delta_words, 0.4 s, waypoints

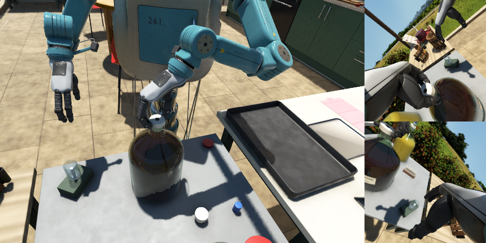R -293 418 509, -1 100 3, 11 3 -99, 87, tips 15 -5 124, 21 97 126, 4 99 125. L -38 375 430, 2 100 -5, 81 2 58, 34, tips 15 -20 125, 22 -67 125, 4 -71 126. Base. Camera 671, 6 66 75, 100 -9 0

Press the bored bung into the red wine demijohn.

R left 3 down 35 near 53 tipnear 1 ccw 15 tipright 1 close 14t500508501i500493500m500492500 L up 4 tipaway 0 open 8t500505500i500493500m500493500 B500500500
